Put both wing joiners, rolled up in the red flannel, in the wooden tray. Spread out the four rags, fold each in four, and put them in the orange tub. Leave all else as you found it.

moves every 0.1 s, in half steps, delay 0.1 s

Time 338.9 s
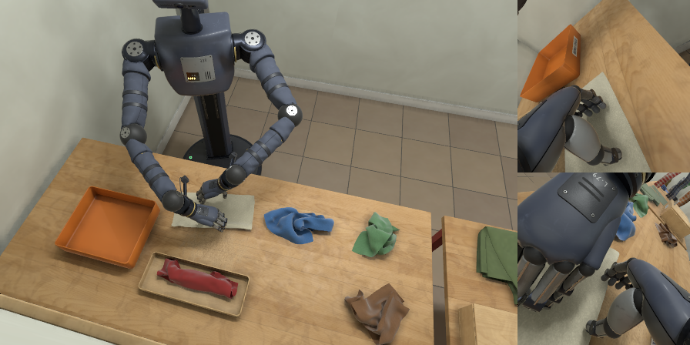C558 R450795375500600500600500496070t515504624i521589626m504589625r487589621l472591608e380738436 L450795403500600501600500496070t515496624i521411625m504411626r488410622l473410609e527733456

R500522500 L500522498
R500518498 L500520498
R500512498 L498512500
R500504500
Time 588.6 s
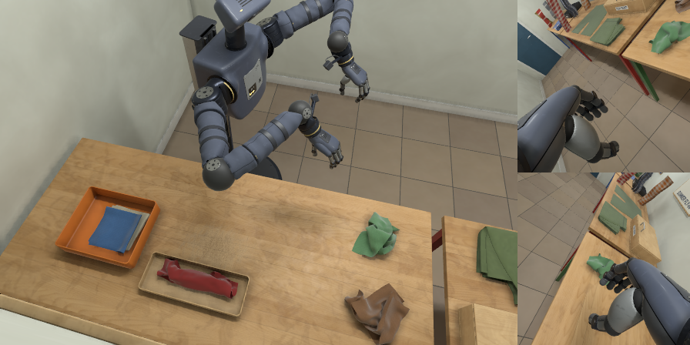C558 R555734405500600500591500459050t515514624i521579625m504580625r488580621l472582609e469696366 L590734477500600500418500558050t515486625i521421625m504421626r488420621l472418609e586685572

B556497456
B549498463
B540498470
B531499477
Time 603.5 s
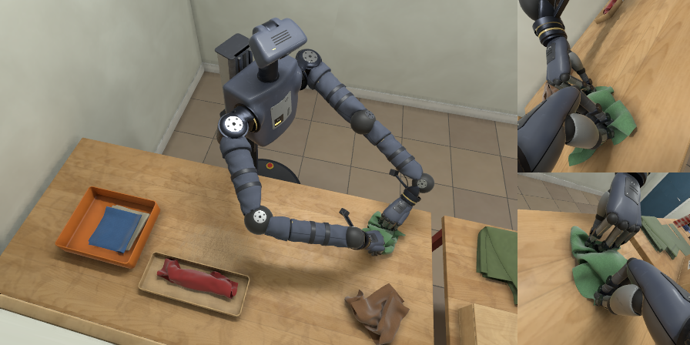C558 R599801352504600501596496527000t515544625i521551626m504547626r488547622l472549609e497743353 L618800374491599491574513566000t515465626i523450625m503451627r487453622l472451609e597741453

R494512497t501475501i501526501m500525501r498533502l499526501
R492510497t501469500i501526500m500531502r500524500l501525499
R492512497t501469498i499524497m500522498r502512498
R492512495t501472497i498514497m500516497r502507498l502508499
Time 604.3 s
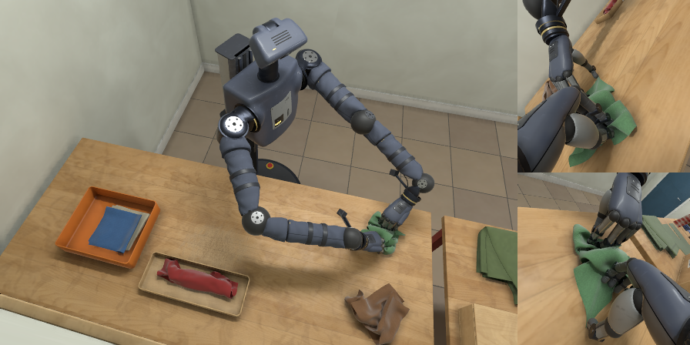C558 R596801352504600501596496527064t515506622i520584624m504585623r488580622l472582610e494743352 L618800374491599491574513566000t515465626i523450626m503451627r487453622l472451609e597741453

R490512495t500519501i500492500m500495501
R492512497
R494512499t500511499i500496500m500496500r500497500l501498500
R494512497i500497500m500495500r500494500l501495500 L500508500
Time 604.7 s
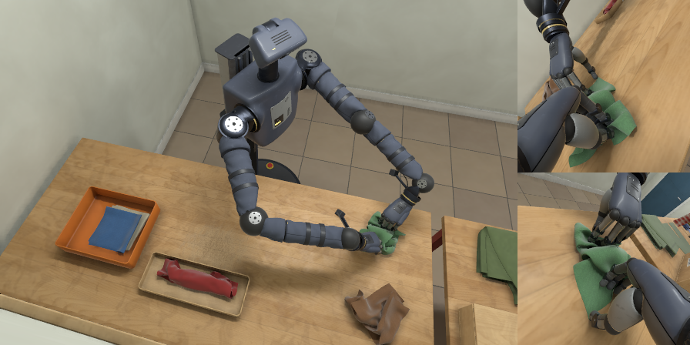C558 R594801351504600500596497527042t515520624i521576625m504579625r488578622l472579610e493743352 L618800374491599491574513566000t515465626i523450625m503451627r487453622l472451609e597741453

R494510497t500502500m500495500r500493500l500494500
R494510497t500499501i500498500m500496500r500494500l500494500
R494510497
R492510497t500497501m500498500r500497500l500497500
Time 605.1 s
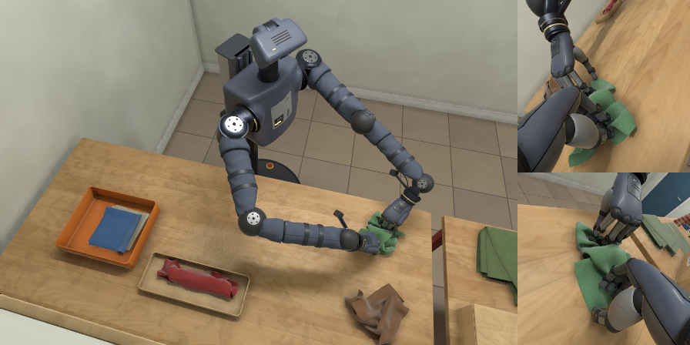C558 R593801351504600500596496527032t515526623i520573625m504574625r488571622l472573610e491743351 L618800374491599491574513566000t515465626i523450626m503451627r487453622l472451609e598741453

R492508497502500498500r500497500l500497500
hold
R498510498502500496500t500495501m500499500
R498510498502500496500
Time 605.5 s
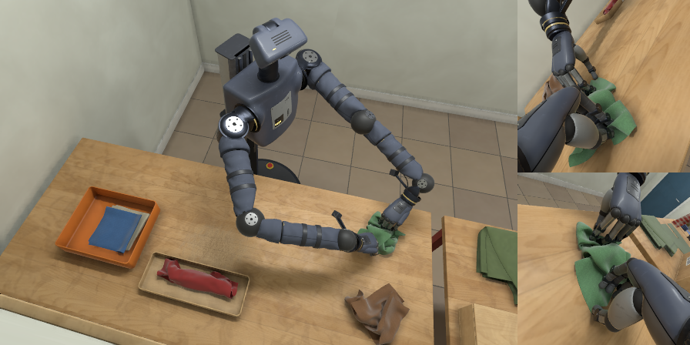C558 R592801350505600501596495527029t515527623i520572625m504572625r488567622l472569610e490744351 L618800374491599491574513566000t515465626i523450626m503451627r487453622l472451609e598741453

hold
hold
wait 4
R500512498498500504500
R500512498499500508500
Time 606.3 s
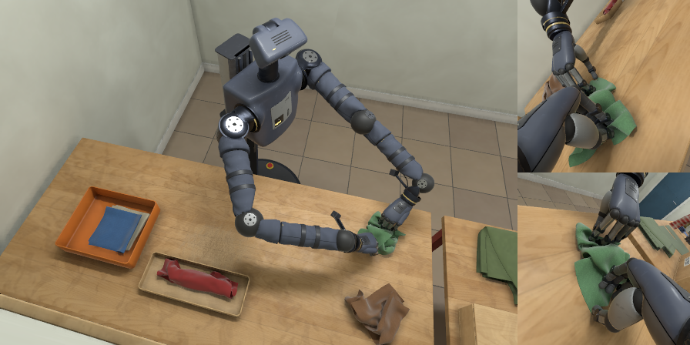C558 R592801350507600502596493527030t515527623i520572625m504571625r488567622l472569610e489744351 L618800374491599491574513566000t515465626i523450626m503451627r487453622l472451609e598741453

R500512498499500510500
R500510498499500508500
hold
R498512498
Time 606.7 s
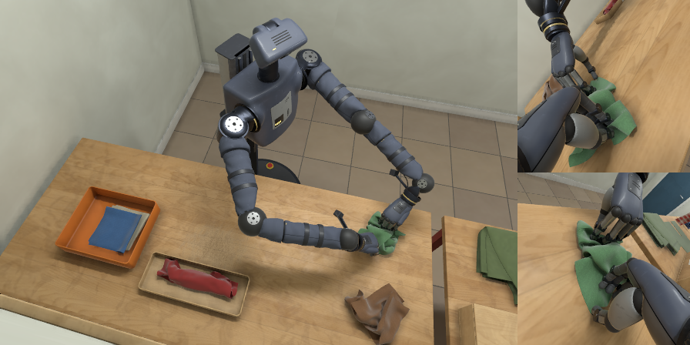C558 R592801350502600500596498527031t515526623i520572625m504571625r488567622l472569610e492743351 L618800374491599491574513566000t515465626i523450626m503451627r487453622l472451609e598741453

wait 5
Rt500500501i500498500m500499500
Rt500505500i500496500m500498500
Rt501510498i500493499m500497500
Rt501511498i500493499m500496500r500498500l500498500
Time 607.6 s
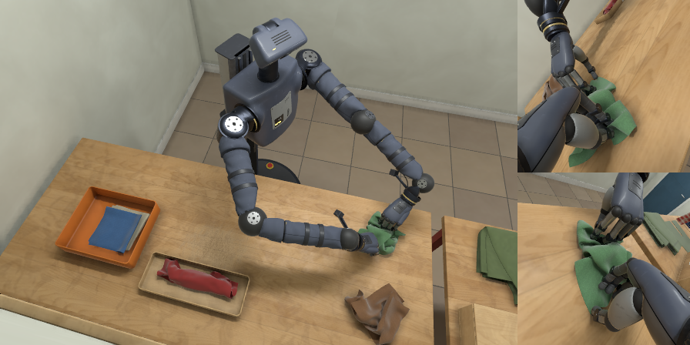C558 R592801350501600500596499527028t516527623i520569625m504570625r488567622l472569610e492743351 L618800374491599491574513566000t515465626i523450625m503451627r487453622l472451609e598741453

Rt501509498i500494499m500496500r500497500l500497500
Rt500506499i500495499m500496500r500497500l500497500
Rt500504499i500496499m500497500r500497500l500497500
R496512498t500503499m500497500r500497500l500497500
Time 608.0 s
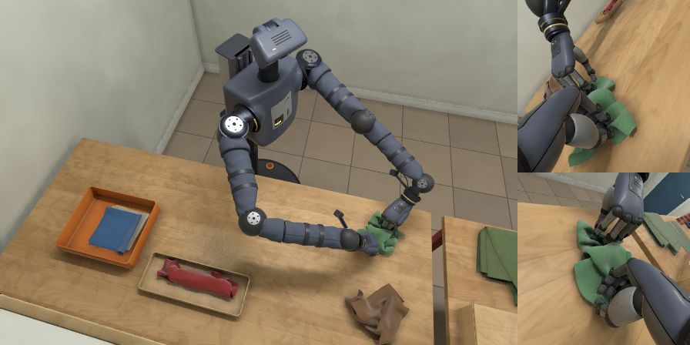C558 R593801350502600500596498527010t516538621i520562624m504565624r488564622l472566610e492743351 L618800374491599491574513566000t515465626i523450626m503451627r487453622l472451609e598741453

Rt500503500i500497500l500497500
Rm500498501r500498500
Rt500502500i500497500r499498500l500498500
R498512498t500503500i500497500m500498501r499497500l500498500
Rt500503499i500497500m500498500r500497500l500497500
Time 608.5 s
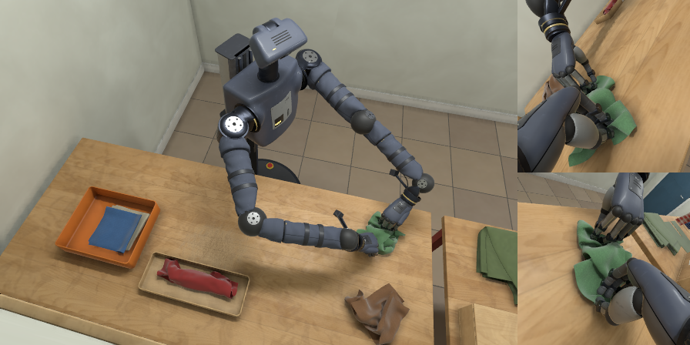C558 R593801351502600500596498527004t517541621i520559624m504561624r488560622l472562610e491743351 L618800374491599491574513566000t515465626i523450626m503451627r487453622l472451609e598741453

Rm500498500
Rt500503499i500497499m500498500r500498500l500497500
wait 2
Rm500499500r500499500
R496514498t500503499
Ri500497500
hold
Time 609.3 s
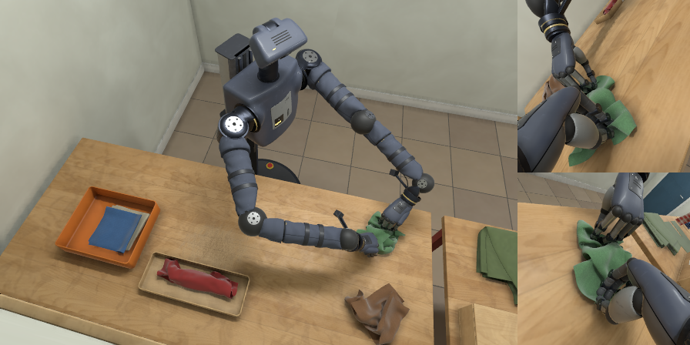C558 R593801351502600500596498527000t516543621i520557624m504557623r487556622l472558610e492743352 L618800374491599491574513566000t515465626i523450626m503451627r487453622l472451609e598741453

Rm500499501
R496514498t500504499i500497499r500499500l500499500
Ri500496499m500499500
Rm500499500r500499500
R494514497t500505499r500499500l501499500
R488512495m500499500
R484512495i500495499m500498500r500499500l500499500
R481510494t500505498r500499500l500499500
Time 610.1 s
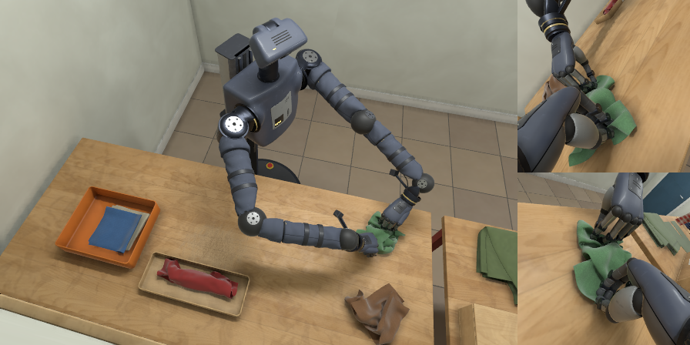C558 R592801350502600500596498527000t516544622i520556624m504556624r487554622l473556610e491743351 L618800374491599491574513566000t515465626i523450626m503451627r487453622l472451609e598741453

R481510494r500498500l500498500
R481510494t500506498i500494498m500498500
R481510494
R483510493
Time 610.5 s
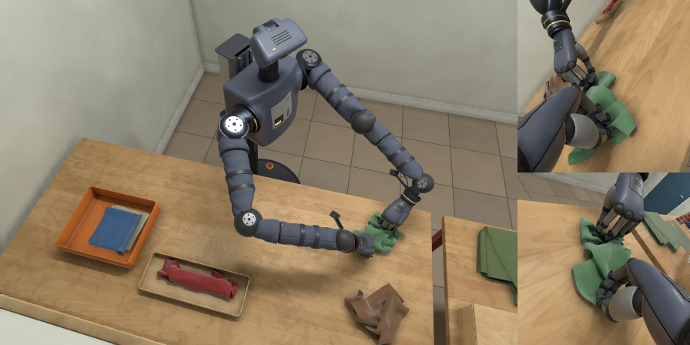C558 R589801349502600500596498527000t516546621i521554624m504555624r487553622l472554610e488743351 L618800374491599491574513566000t515465626i523450626m503451627r487453622l472451609e598741453

R483510493i500495499r500499500
R481510494l500499500
R481510494m500498499
R481510494t501505498i499494498r500499500
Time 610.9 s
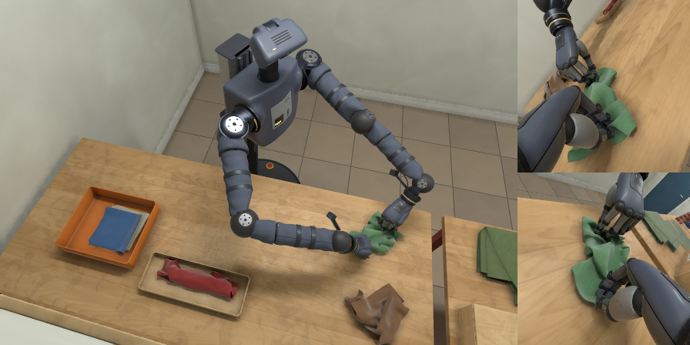C558 R586801349502600500596498527000t515545621i521555625m504554624r487552622l472554610e485743350 L618800374491599491574513565000t515465626i523450626m503451627r487453622l472451609e598741453

R483510493
hold
hold
hold
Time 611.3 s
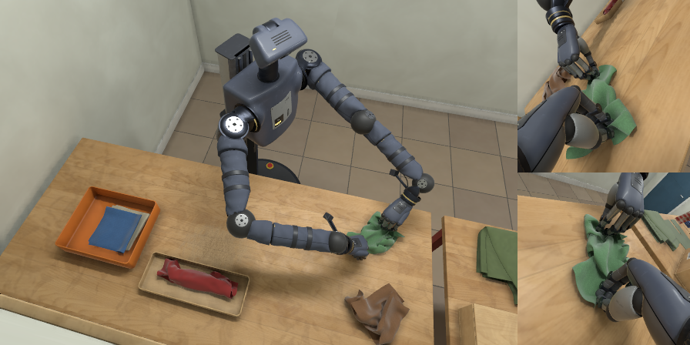C558 R583801348502600500596498527000t515545621i521554625m504554624r487551622l472553610e482743350 L618800374491599491574513565000t515465626i523450626m503451627r487453622l472451609e598741453

R500500498 Le511508511
R498500498
R500492498500500502500
R500486498
